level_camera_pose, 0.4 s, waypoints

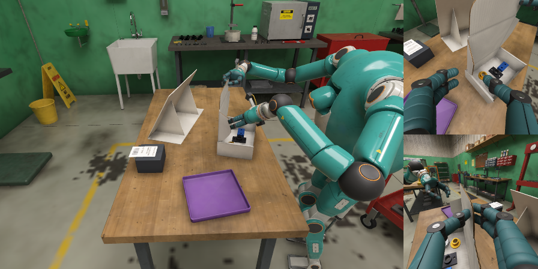R 125 415 1117, -47 8 -88, -88 -4 47, 0, tips 0 -7 145, 12 7 146, -12 7 147. L 140 467 822, -44 62 65, 83 0 56, 44, tips 0 31 145, 12 -30 147, -12 -30 147. Base. Camera 1495, -1 54 84, 100 2 0
R531604529453508412412496547000t500500500i500500500m500500500 L535617455456562565583500556044t500500500i500500500m500500500 B500500500

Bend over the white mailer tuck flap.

R533604529454508411412481544000t500516491i500488495m500486493 L535617456456562565583500556044t500499500i500501500
